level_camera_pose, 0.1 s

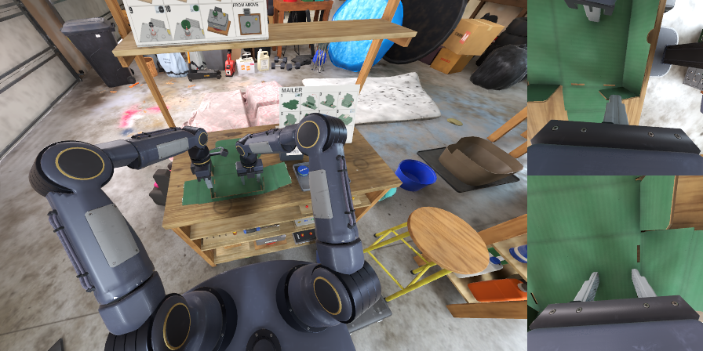R -60 668 497, 0 100 1, 98 0 19, 59. L -224 599 425, 3 98 -17, 19 -18 -97, 0. Base. Head -12 52. Camera 1562, 0 78 62, 100 0 0
R485667374500600501598500519059 L444650356503598483519482403000 B500500500 E500500

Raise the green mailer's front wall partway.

R485671374500600500598500519060 L443653362503599483519483403000
